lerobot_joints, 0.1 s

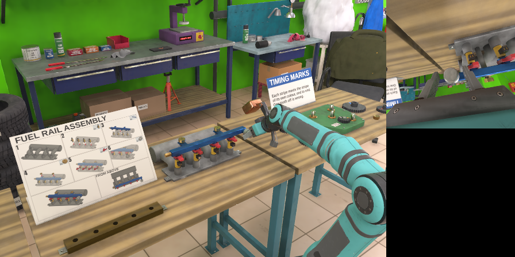R joints 26 -28 126 26 39 -35, 505 -147 119, 74 -6 -66, 8 100 0, 56. Base. Camera -399 882 816, 71 -55 -44, -62 -78 -2
{"j1.pos": 25.9, "j2.pos": -28.2, "j3.pos": 125.5, "j4.pos": 25.7, "j5.pos": 39.3, "j6.pos": -35.0, "grip.pos": 51, "forward.pos": 0.0, "left.pos": 0.0, "turn_left.pos": 0.0}

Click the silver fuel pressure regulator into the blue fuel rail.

{"j1.pos": 26.0, "j2.pos": -28.2, "j3.pos": 125.4, "j4.pos": 25.6, "j5.pos": 39.6, "j6.pos": -34.8, "grip.pos": 51, "forward.pos": -0.3, "left.pos": 0.1, "turn_left.pos": 0.0}
